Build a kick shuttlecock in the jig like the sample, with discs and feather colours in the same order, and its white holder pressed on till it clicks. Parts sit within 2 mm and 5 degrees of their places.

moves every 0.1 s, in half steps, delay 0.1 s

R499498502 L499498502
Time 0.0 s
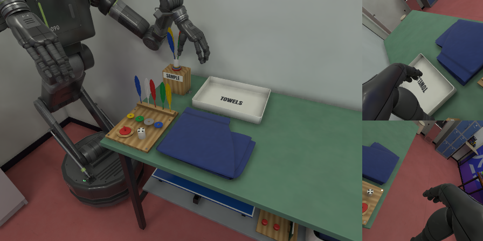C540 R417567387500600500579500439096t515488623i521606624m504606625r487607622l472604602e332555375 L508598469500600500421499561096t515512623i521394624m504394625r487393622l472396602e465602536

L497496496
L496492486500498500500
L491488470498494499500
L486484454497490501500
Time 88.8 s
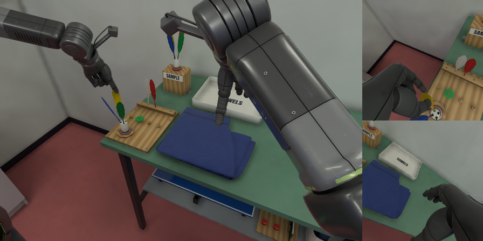C540 R525568344500600500555500584096t515488623i521606624m504606625r487607622l472604602e543555261 L440604421540591492545473415006t515468624i516438625m506456573r490459565l479460558e356535395

L501460519503508499500l501500501
L512470524505516498500
L526486527508526497500
L536498530511534497500
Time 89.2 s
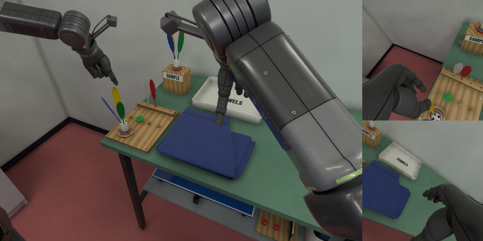C540 R525567344500600500555500584096t515488623i521606624m504606625r487607622l472604602e543555261 L441598425539591491540474412006t515468624i516438625m506457574r490460566l479461559e355533395

L539506529512536495500
L541506530514538496500e516508504
L541506529514538496500
L541506530514538496500
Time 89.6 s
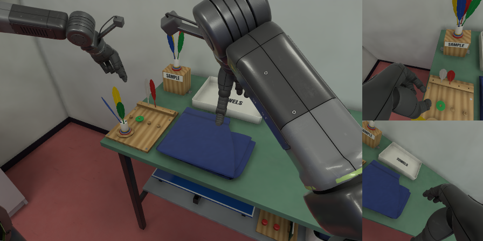C540 R525568344500600500555500584096t515488623i521606624m504606625r487607622l472604602e543555261 L449599431539591488516481403006t515468624i516438625m506457574r490460566l479461560e358535396

L541508530512536495500
L541508530512538495500
L541506530514538496500
L541506530514538496500
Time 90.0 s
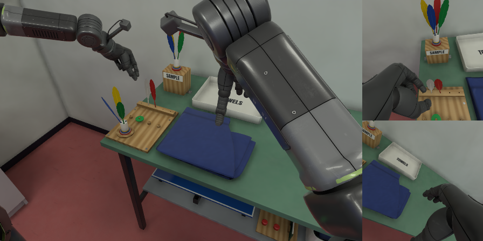C540 R525568344500600500555500584096t515488623i521606624m504606625r487607622l472604602e543555261 L457601438537592486489489401006t515468624i516438625m506457574r490460566l479461560e362539397

L539508529511536497500
L535510528511532497500
L529508522509526496500
L519510512506518497500
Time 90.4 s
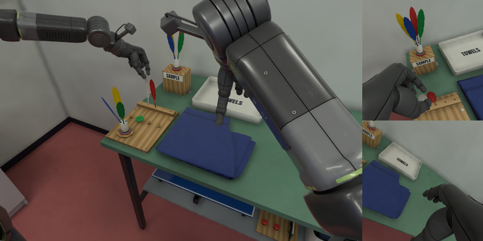C540 R525568344500600500555500584096t515488623i521606624m504606625r487607622l472604602e543555260 L466603444535592483464497407006t515468624i516438625m506457574r490460566l479461560e368544398

L507506504
L500502500503502499500
hold
hold
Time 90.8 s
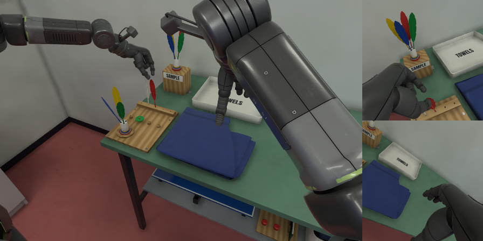C540 R525568344500600500555500584096t515488623i521606624m504606625r487607622l472604602e543555260 L468604446535592483457500410006t515468624i516438625m506457574r490460566l479461560e370547398

hold
L498504499
L500514500e511502501
L500526500
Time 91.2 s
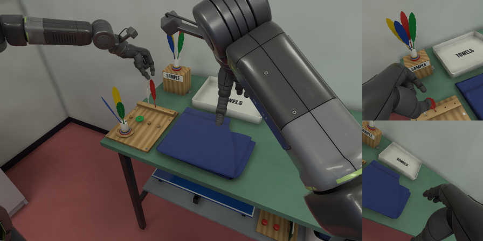C540 R525568344500600500555500584096t515488623i521606624m504606625r487607622l472604602e543555260 L468605446535592484457500410006t515468624i516438625m506457574r490460566l479461560e370547398

L500532500
L499532497
L499524497
hold
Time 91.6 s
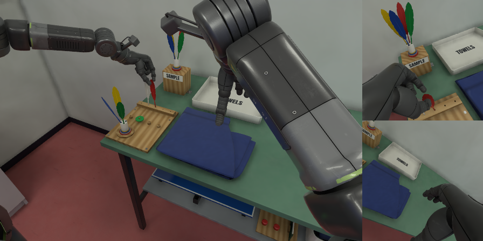C540 R525568344500600500555500584096t515488623i521606624m504606625r487607622l472604602e543555261 L469612446535592483457500410006t515468624i516438625m506457574r490460566l479461560e371549398

L498502499
hold
Lt500497500i500502500
Lt500495500i500504500
Lt500495500
Lt500495500i500504500
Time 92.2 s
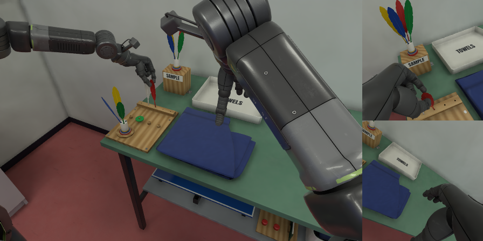C540 R525567344500600500555500584096t515488623i521606624m504606625r487607622l472604602e543555261 L469613446535592484457500410003t515466624i516439625m506456574r490460566l479461560e372550398

Lt500495500i500504500
Li501504500
Lt500495500i501504500
Li501505500
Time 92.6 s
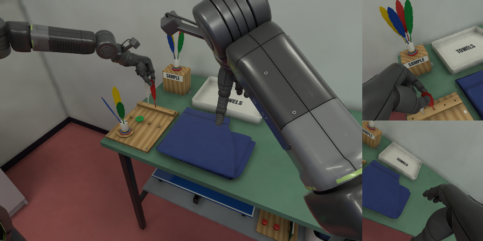C540 R525568344500600500555500584096t515488623i521606624m504606625r487607622l472604602e543555261 L469613446535592484457500410000t515460625i516444625m506456574r490460566l479461560e372550398

Lt500497499i500502499
Lt500494497i500506497m500500498r500500498l500500498
L498498499m500500497r500500497
L498492499t500493498i501506498m500500497l500500497
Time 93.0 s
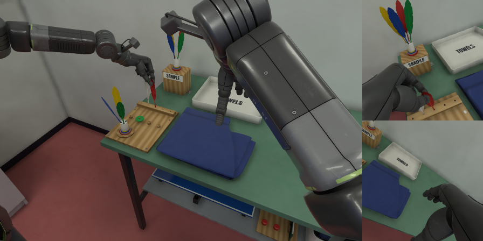C540 R525568344500600500555500584096t515488623i521606624m504606625r487607622l472604602e543555261 L469613446535592484457500410000t515459625i516445625m506456574r490460566l479461559e372550398

L498482499m500500497r500500497
L496468498500502500500m500500497r500500497l500500498
L497458496499504502500t501494498m500500497l500499498
L499452484498508504500
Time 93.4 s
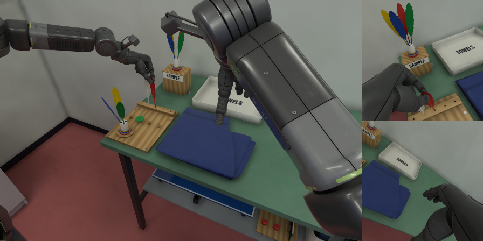C540 R525568344500600500555500584096t515488623i521606624m504606625r487607622l472604602e543555261 L469610446535592483456500410000t515458624i516445625m506456570r490460562l479461556e371549398

L502454470496514507500m500500497r500499498l500499498
L505460453494524511500
L507466440492532511500e504482497
L500472435491534513500
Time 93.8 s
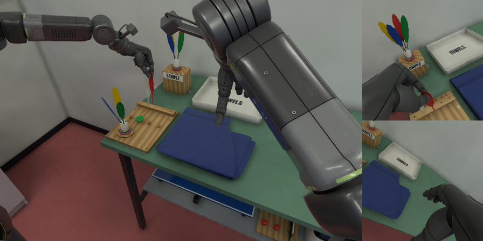C540 R525567344500600500555500584096t515488623i521606624m504606625r487607622l472604602e543555261 L469601440529593478448496415000t515458624i516445625m506456567r490459559l478459554e370545398

L492480437492534516500
L482488443492536516500
L473496448491536513500
L463500451491536513500
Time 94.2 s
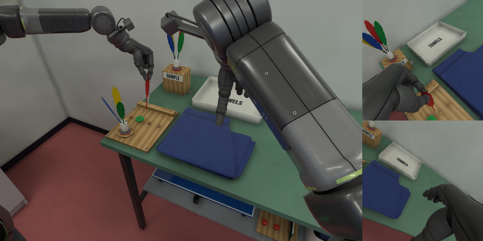C540 R525567344500600500555500584096t515488623i521606624m504606625r487607622l472604602e543555261 L468597427512594467430485430000t515458624i516446625m506456566r490459559l478459554e371543397

L456500454491534513500
L459502462491528513500e491498500
L464506470494522511500
L476506481497514505500
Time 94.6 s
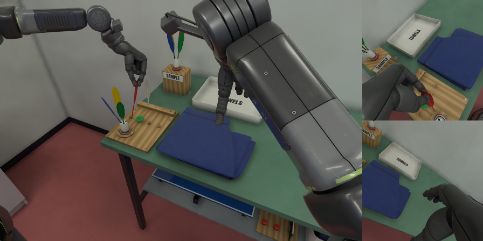C540 R525568344500600500555500584096t515488623i521606624m504606625r487607622l472604602e543555261 L459598418495592461418474449000t515458624i516446625m506456566r490459559l478459554e368544398

L487510491498506504500
L495504497
L498500499
hold
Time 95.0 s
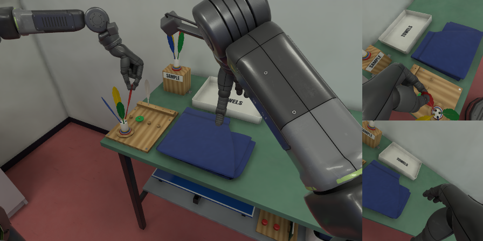C540 R525568344500600500555500584096t515488623i521606624m504606625r487607622l472604602e543555260 L456599416490591460415471455000t515458624i516446625m506456566r490459559l478459554e367544398

hold
hold
L497498496500506496500
L496498495499510493500
L494500495
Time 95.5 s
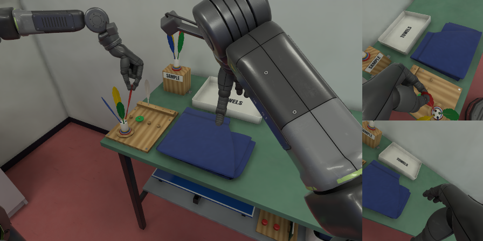C540 R525568344500600500555500584096t515488623i521606624m504606625r487607622l472604602e543555260 L456600415490591460414472457000t515458624i516446625m506456566r490459559l478459554e366544398

L496502495
L497504496
L496506498
L496510498
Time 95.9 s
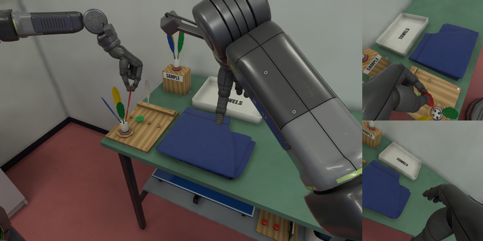C540 R525567344500600500555500584096t515488623i521606624m504606625r487607622l472604602e543555260 L456600415491591460413473459000t515458624i516446625m506456566r490459559l478459554e365545398

L495512497
L495514497
L495514497
L495512497
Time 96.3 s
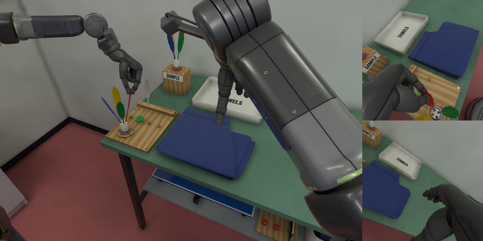C540 R525568344500600500555500584096t515488623i521606624m504606625r487607622l472604602e543555260 L455603415491591460413473459000t515458624i516446625m506456566r490459559l478459554e365547398

L495508497
L496504498
hold
hold
